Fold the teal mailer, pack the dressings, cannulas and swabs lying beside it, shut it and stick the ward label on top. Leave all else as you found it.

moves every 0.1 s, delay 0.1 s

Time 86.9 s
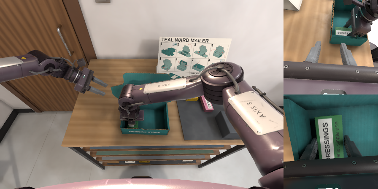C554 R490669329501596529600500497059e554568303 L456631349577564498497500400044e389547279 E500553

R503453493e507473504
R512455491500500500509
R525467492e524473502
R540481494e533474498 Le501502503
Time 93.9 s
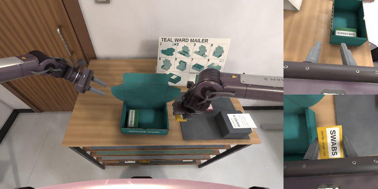C553 R545647325501596529600500498049e610554283 L456631349577564498497500400044e388548279 E500553

R445502503e450504534
R445502503501500500500e448505529
R446503503e447507523
R450503503e451507517
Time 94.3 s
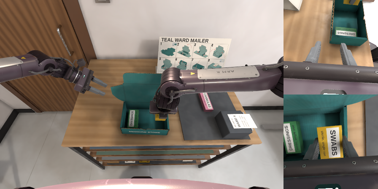C553 R520649327502596529600499497049e588556298 L456631349577564498497500400044e388548279 E500553

R469501501
hold
R502499499
R503499499
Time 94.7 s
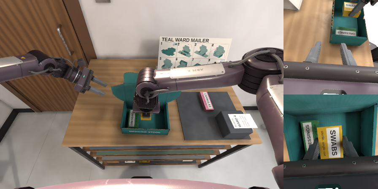C554 R506650328502596529600499497049e575557302 L456631349577564498497500400044e389547278 E500553

R502503499
R501520501
R500538501
R500541500
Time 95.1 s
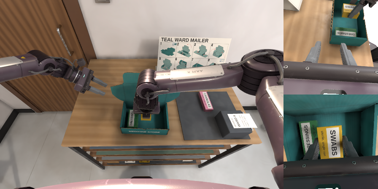C553 R506654328502596529600499497049e573560303 L456631349577564498497500400044e388547279 E500553

R502534499
R502524499
R501515498500500501510
R501507498500500501505
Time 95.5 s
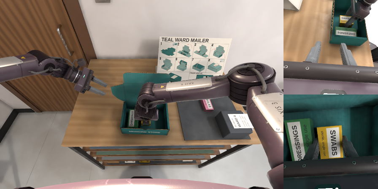C554 R506669328502596529600499497049e571568302 L456631349577564498497500400044e388547278 E500553

R501502499
hold
hold
hold
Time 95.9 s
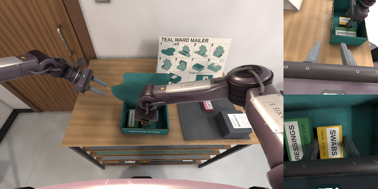C553 R506671329501596529600500497059e571569302 L456631349577564498497500400044e388547279 E500553

hold
hold
hold
hold
